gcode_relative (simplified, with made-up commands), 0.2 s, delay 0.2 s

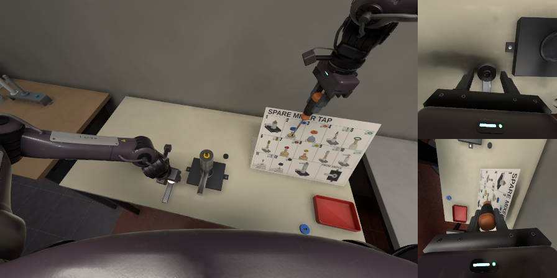R 501 -323 383, 0 0 -100, 100 2 0, 29. L 408 165 37, 21 -5 -98, -28 -96 0, 60. Base. Head 0 55. Camera 129 -1 735, 57 0 -82, 0 -100 0

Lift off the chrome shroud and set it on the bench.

T1 G91 G1 X0.0 Y0.4 Z0.1 A0.0 B0.0 C0.0 S0.0
T2 G91 G1 X0.9 Y-8.7 Z41.2 A0.4 B1.6 C0.4 S68.4
